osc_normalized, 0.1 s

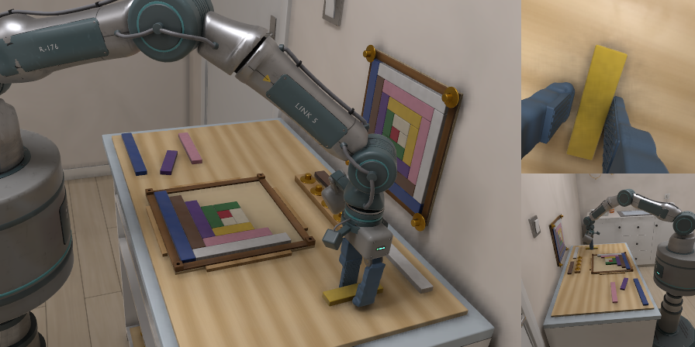R 627 -399 824, 0 0 -100, -2 100 0, 34. Base. Camera 172 -997 1446, 35 80 -49, 93 -37 6

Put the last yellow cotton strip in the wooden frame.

[0.001, 0.002, 0.003, 0.000, 0.000, 0.000, 0.49, 0.000, 0.000, 0.000]
